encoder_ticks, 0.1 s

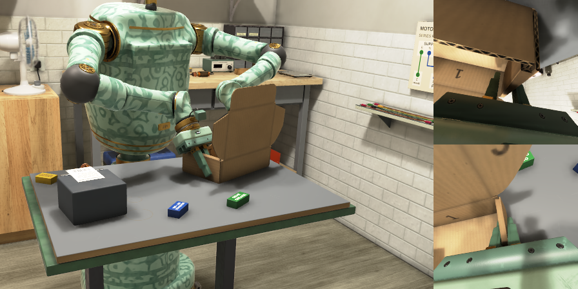R joints 82 47 -101 124 53 -93 124, 503 -192 41, 63 -6 -77, -10 -100 0, 9. L joints 94 19 -110 109 60 -87 127, 524 26 53, 63 -9 -77, 11 99 -2, 25. Torso joints 278. Base. Camera 1216 -1136 453, -57 78 -27, 80 60 4
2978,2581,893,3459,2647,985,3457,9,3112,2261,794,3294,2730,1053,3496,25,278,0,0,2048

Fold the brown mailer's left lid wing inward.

2967,2578,889,3453,2619,987,3466,4,3139,2302,796,3339,2699,1116,3434,25,276,0,0,2048
